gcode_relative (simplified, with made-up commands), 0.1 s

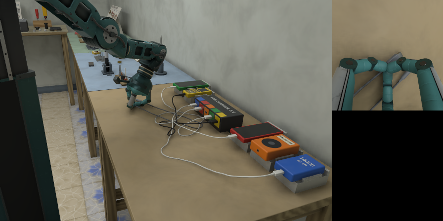R 9 455 853, -43 7 -90, -32 92 22, 0, tips 0 -9 136, 6 3 134, -8 5 136. Base. Camera 749 -275 1296, -56 72 -41, 78 62 2

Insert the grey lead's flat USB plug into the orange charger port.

G91 G1 X-0.2 Y0.3 Z1.9 A2.0 B0.2 C-0.3 S15.4
M100 (index) 0.4 0.4 1.6
M100 (middle) -0.5 0.5 1.7
